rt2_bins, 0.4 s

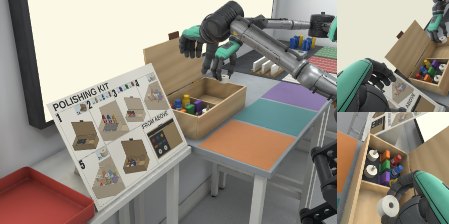R 489 -281 945, 4 2 -100, 72 69 4, 33, tips 15 22 124, 24 71 125, 6 69 125, -10 43 56, -22 42 51. L 538 168 1141, 17 -32 -93, -42 83 -36, 51, tips 15 -14 125, 21 -80 125, 4 -80 125, -12 -81 122, -28 -83 110. Base. Camera 442 1135 1439, 17 -89 -42, -98 -19 0

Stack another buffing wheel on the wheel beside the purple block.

0 148 187 123 128 127 139 207 128 128 128 128 128 128 128 128 128 128 128 128 128 128 128 128 128 128 128 128 128 117 128 128 128 128 128 128 128 128 128 128 128 128 128 128 128 128 128 128
